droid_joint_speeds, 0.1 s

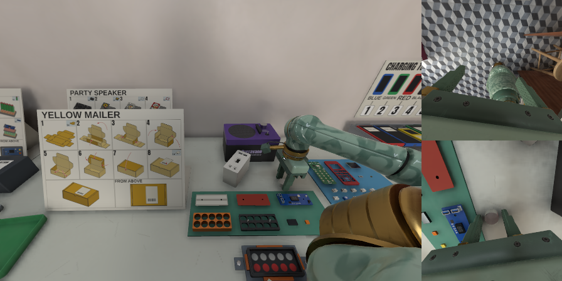R joints 128 120 -113 128 120 -117 2, 281 -501 837, 0 1 -100, 74 -67 -1, 42. L joints 64 137 -55 135 140 -87 64, 238 479 957, 1 -1 -100, 57 -82 1, 110. Torso joints 209. Base. Head -44 34. Camera 188 -61 1260, 60 -58 -56, -69 -72 0

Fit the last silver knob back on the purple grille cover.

[-0.03, -0.03, 0.00, -0.01, 0.03, 0.00, 0.02, 0.98, -0.02, -0.01, 0.02, 0.00, 0.00, 0.00, 0.02, 0.00, 0.000, 0.000, 0.000, 0.00, 0.00, 0.00]
